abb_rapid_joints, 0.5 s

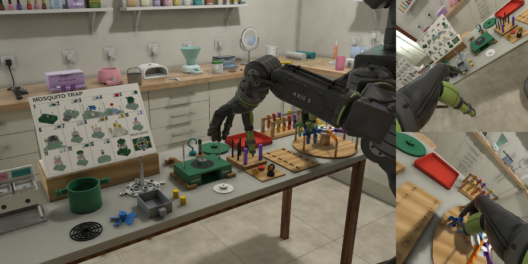R joints 91 79 -124 134 25 -70 102, 366 -337 105, 1 -1 -100, 90 -43 1, 1, tips 15 36 124, 16 59 125, 7 45 63, -10 42 56, -22 41 51. L joints 95 117 -77 122 107 -70 -15, 288 452 311, 0 0 -100, -94 35 0, 96, tips 15 12 123, 21 -106 124, 4 -106 125, -13 -107 122, -28 -104 102. Torso joints 441. Base. Camera -143 1211 646, 55 -76 -33, -81 -58 -2
T_ROB_R: MoveAbsJ [90.9,78.6,-123.9,134.5,25.3,-70.2,101.7], vmax, fine, tool0;
T_ROB_R: g_MoveTo 0.9;
T_ROB_R: Set_thumb [15.2,35.9,124.1];
T_ROB_R: Set_index [15.7,58.7,125.3];
T_ROB_R: Set_middle [6.8,44.9,62.9];
T_ROB_R: Set_ring [-10.1,42.4,55.9];
T_ROB_R: Set_little [-21.9,41.5,50.8];
T_ROB_L: MoveAbsJ [95.2,116.9,-77.4,121.9,106.7,-70.0,-14.7], vmax, fine, tool0;
T_ROB_L: g_MoveTo 96.0;
T_ROB_L: Set_thumb [15.1,12.0,123.1];
T_ROB_L: Set_index [21.1,-105.7,124.2];
T_ROB_L: Set_middle [4.0,-106.2,125.3];
T_ROB_L: Set_ring [-12.5,-106.9,121.5];
T_ROB_L: Set_little [-28.1,-104.4,102.2];
Set_torso [441.1];
Set_base [0.0,0.0,0.0];

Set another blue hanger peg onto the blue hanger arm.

T_ROB_R: MoveAbsJ [90.0,78.1,-124.2,133.9,24.3,-69.8,102.6], vmax, fine, tool0;
T_ROB_R: g_MoveTo 0.0;
T_ROB_R: Set_thumb [15.3,38.9,123.1];
T_ROB_R: Set_index [15.8,55.6,124.3];
T_ROB_R: Set_middle [6.8,45.0,62.9];
T_ROB_R: Set_ring [-10.6,41.9,56.3];
T_ROB_R: Set_little [-21.2,40.6,51.3];
